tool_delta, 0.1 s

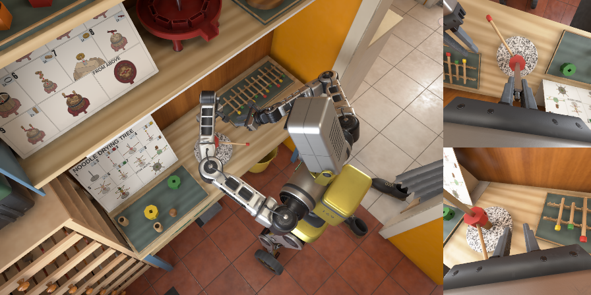R 56 1327 797, -73 64 24, 32 1 95, 26. L -72 1211 706, 0 100 0, -74 0 -67, 14. Base. Camera 1471, -2 90 44, 100 2 0

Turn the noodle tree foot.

R494565506483500513500 L504499487500500499486 B500500500
